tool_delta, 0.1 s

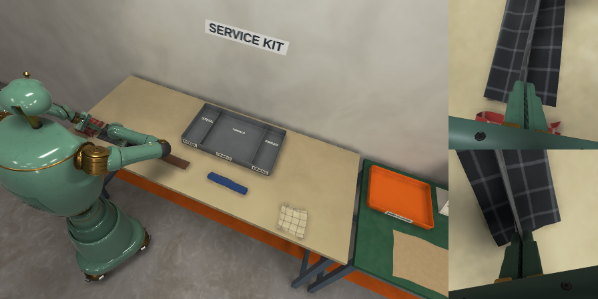R -482 1230 1006, 12 90 41, 37 -42 83, 2. L -711 1229 1099, 65 75 13, -35 45 -82, 2. Base. Camera 1287, 5 78 62, 100 -7 0

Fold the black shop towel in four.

R499497502499500500498 L497503501500499500498 B500500500
